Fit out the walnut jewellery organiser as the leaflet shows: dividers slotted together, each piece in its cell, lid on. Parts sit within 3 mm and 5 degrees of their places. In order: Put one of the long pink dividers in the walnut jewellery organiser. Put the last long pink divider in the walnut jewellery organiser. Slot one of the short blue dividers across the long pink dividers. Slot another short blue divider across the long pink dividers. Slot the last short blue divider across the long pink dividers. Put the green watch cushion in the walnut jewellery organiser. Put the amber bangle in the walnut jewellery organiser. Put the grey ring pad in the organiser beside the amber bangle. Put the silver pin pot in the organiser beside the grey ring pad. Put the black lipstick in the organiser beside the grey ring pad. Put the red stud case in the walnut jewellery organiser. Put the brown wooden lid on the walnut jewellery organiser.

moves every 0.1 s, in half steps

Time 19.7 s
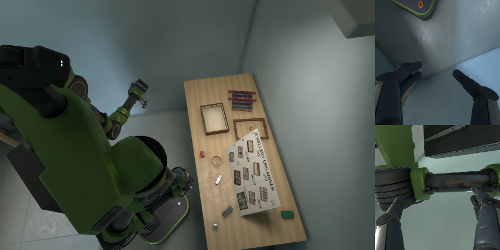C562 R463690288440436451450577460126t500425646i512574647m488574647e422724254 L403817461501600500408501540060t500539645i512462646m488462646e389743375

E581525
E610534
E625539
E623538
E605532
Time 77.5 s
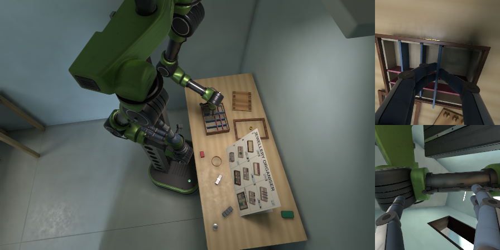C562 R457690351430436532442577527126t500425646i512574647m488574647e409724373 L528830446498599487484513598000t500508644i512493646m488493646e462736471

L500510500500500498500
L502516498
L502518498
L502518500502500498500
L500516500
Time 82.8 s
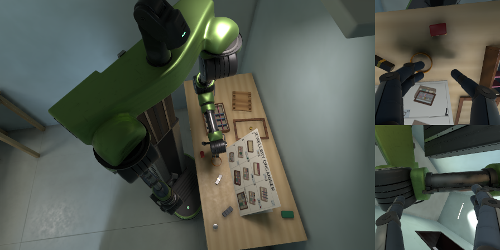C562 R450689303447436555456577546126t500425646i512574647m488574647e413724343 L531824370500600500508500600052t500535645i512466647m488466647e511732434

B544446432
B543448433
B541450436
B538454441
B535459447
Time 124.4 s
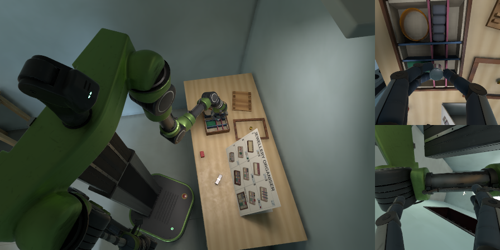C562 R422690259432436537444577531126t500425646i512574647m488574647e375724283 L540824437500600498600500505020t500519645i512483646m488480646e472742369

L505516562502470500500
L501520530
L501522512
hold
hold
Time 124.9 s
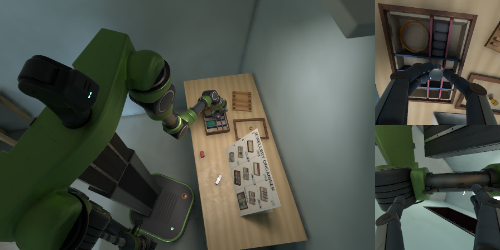C562 R422690258432436537444577531126t500425646i512574647m488574647e374724283 L540828443500600499599500515020t500519645i512483646m488480646e476741375

L500502498
hold
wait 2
L500506500
L500514500
L500520500i500507498m500508497
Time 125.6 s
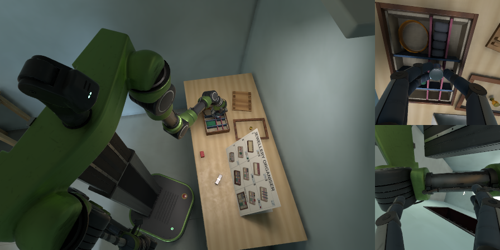C562 R422690258432436537444577531126t500425646i512574647m488574647e374724283 L540829443500600499599500515020t500519645i512483646m488480646e476741375

L500522500t500494498i500505499m500506498
Lt500498500i500502500m500502500
Lt500501500i500499500m500499500
L498502498t500502500i500498500m500498500
Lt500503500i500497500m500497500
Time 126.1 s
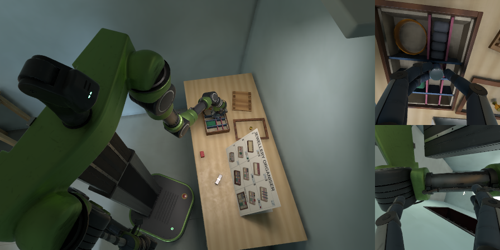C562 R422690259432436537444577531126t500425646i512574647m488574647e374724283 L540832443500600499599500514023t500521645i512482647m488479646e477741377

Li500496500m500497500
Lm500499500
Li500497500
hold
Li500498500
Li500498500
hold
L500496498t500502500i500495501m500499500
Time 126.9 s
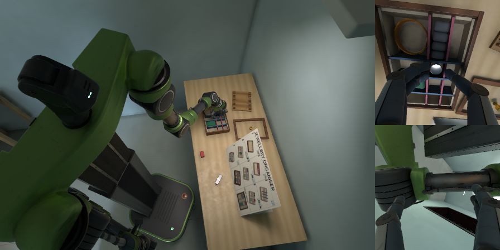C562 R422690258432436537444577531126t500425646i512574647m488574647e374724283 L540832443500600499599500514028t500523645i512478646m488477646e477741377

L500478498t500503500i500494501m500498500
L500460492502502500500t500503500
L500454464502510500500i500499500
L499460426502522500500
L499476384500534500500t500501500
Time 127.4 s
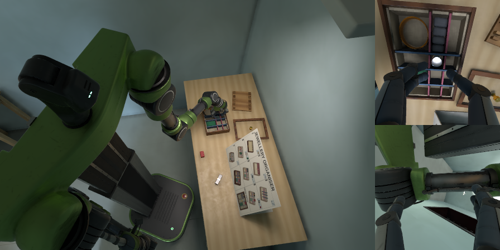C562 R422689259432436537444577531126t500425646i512574647m488574647e374724283 L540826439500600500600500510035t500526645i512473647m488475646e474742371

L498488358500542500500i500501500
L499498342498546500500
L499504338498548500500
L499506336498550500500
L499508336498548500500
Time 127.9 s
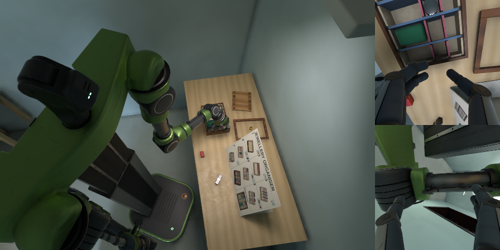C562 R421690258432436536444577531126t500425646i512574647m488574647e374724283 L541825409499600500598501479035t500527645i512474647m488475646e463743357

L497508336500548498500
L497506338498544498500
L495504336498542498500
L493504336498538500500
L491502336498532500500
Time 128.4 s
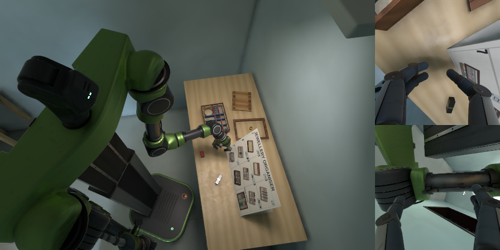C562 R421690258432436536444577531126t500425646i512574647m488574647e374724283 L540826376500600500587501451035t500527645i512474647m488475646e450742353

L489498338500526500500
L481494339498514500500
L477490343498500498500
L474490355498490498500
L477492375498486498500
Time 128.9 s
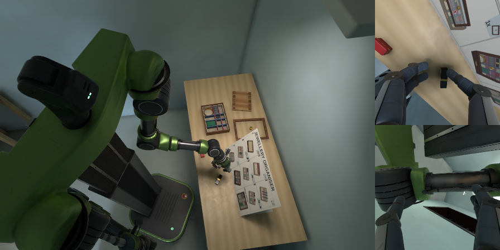C562 R421690258432436536444577531126t500425646i512574647m488574647e374724283 L537825345499600501582501443035t500527645i512474647m488475646e442740361

L482504411498488498500
L490516446
L497524474
L500524490
L500518496
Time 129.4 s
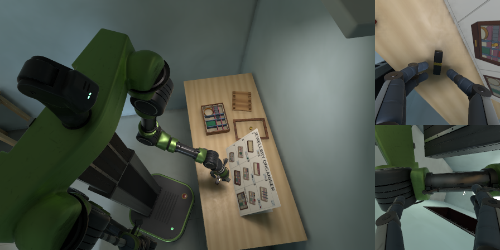C562 R421690258432436536444577531126t500425646i512574647m488574647e374724283 L534828333500600501585500448035t500527645i512474647m488475646e443740366

hold
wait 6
L500500500
hold
hold
L500514500500498500500
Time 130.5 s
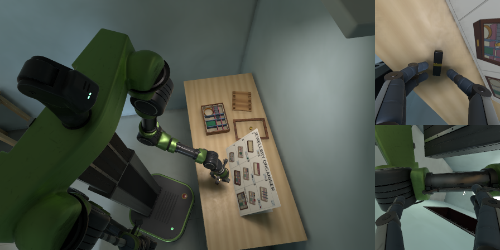C562 R421690258432436536444577531126t500425646i512574647m488574647e374724283 L534829333500600500585500448035t500527645i512474647m488475646e443740366

L500526502
L500540502
L502544502t500496500i500505500m500504500
L502542500t500495500
L500536500i500505500m500504500
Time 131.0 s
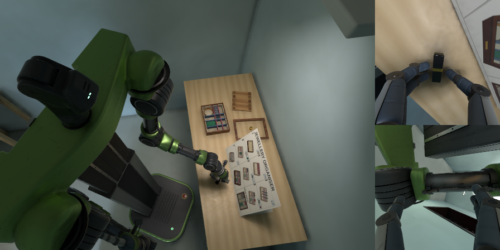C562 R421690258432436536444577531126t500425646i512574647m488574647e374724283 L535836333500600500586500448029t500524645i512477647m488477646e446741365

L498524500t500495500i500505500m500504500
Lt500495500i500505500m500504500
Lt500495500i500505500m500504500
Lt500495500i500505500m500504500
Lt500501500i500501500m500504500
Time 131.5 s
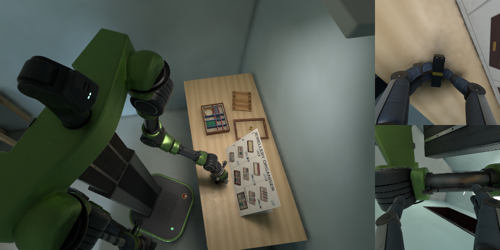C562 R421690258432436536444577531126t500425646i512574647m488574647e374724283 L534839333500600500586500448018t500518646i512483647m488482647e448741365

L500496500t500498499i500503499m500501500
L500478500t500494498i500505498m500503499
L502454502t500489496i500508497m500505498
L503430520498506500500m500506497
L506418544500512500500i500508497m500507497
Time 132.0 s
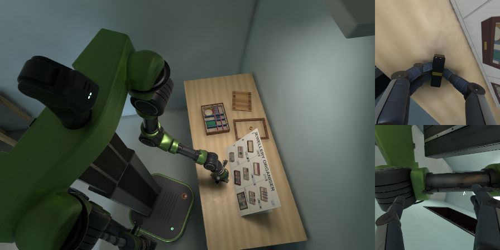C562 R422690258432436536444577531126t500425646i512574647m488574647e374724283 L535834334500600500585500448017t500517645i512484647m488483646e445741365

L512432584500524502500i500509497
L519454619502532502500
L524478647502532502500
L527490661502524502500
L523498667502510502500
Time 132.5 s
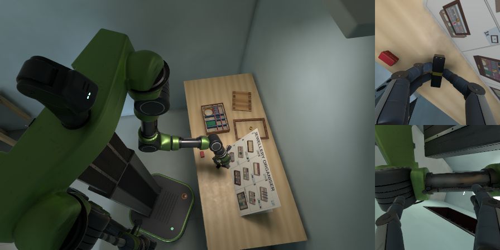C562 R421690258432436536444577531126t500425646i512574647m488574647e374724283 L538825356499600501575502434016t500517645i512484647m488483646e445741357

L521500671502494500500
L515500671502480500500
L514498674500470500500
L512496674502462502500
L510496674502456502500
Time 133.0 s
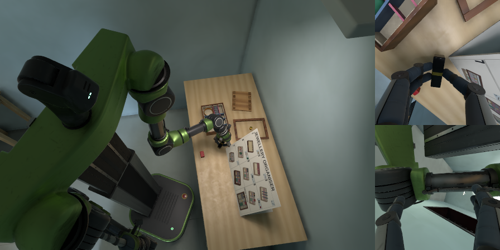C562 R421690258432436537444577531126t500425646i512574647m488574647e375724283 L542824390499600500582501443016t500517645i512484647m488483646e459743355

L510496674502450500500
L510496674502446500500
L509494672502444500500
L509494672500444500500
L507492672502442500500
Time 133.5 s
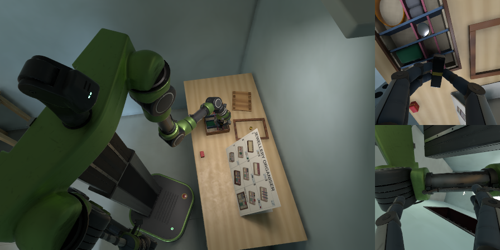C562 R422690258432436537444577531126t500425646i512574647m488574647e375724283 L544824424499600499597501476016t500517645i512484647m488483646e472742368

L507492670502444500500
L507494656502448500500
L508498636502454498500
L504506598502466498500
L503514562502478500500
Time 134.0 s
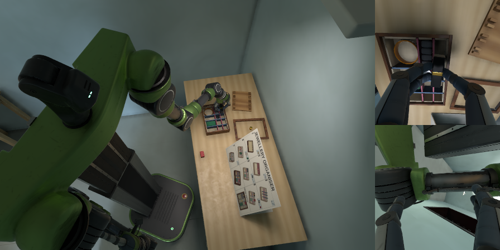C562 R422689259432436537444577531126t500425646i512574647m488574647e375724283 L546824454500600499600500510016t500517645i512484647m488483646e483738386

L499520530
L501520512
L500514502
hold
hold
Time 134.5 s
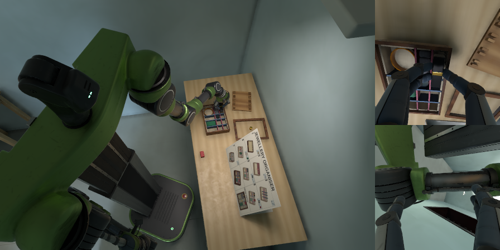C562 R422690258432436537444577531126t500425646i512574647m488574647e375724283 L546827458500600499599500515016t500517645i512484647m488483646e485736390

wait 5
L498496498
hold
hold
hold
L500502500494498498500
L500506502488496499500
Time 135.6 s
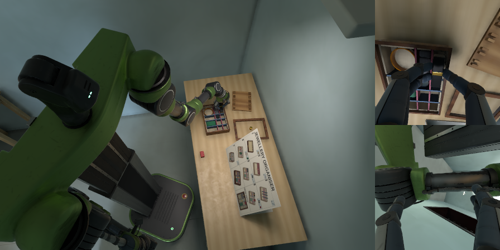C562 R422690259432436537444577531126t500425646i512574647m488574647e375724283 L546827458500600499599500515016t500517645i512484647m488483646e485736390

L500512504484496499500
L498514502486498499500t500493498i500507498m500506499
L498510502490498498500t500498499i500502499m500502499
Lt500501500i500499500m500499500
L500500498t500502500i500498500m500498500
